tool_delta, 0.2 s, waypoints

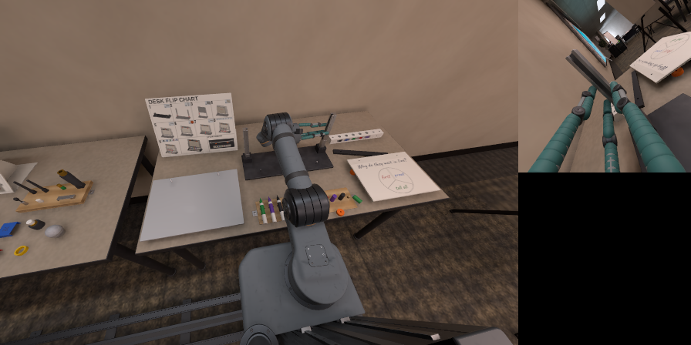R 324 576 710, 98 -1 18, 18 1 -98, 33. Base. Camera 734, 0 79 61, 100 0 0

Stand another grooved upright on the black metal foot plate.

R485500500500500500467
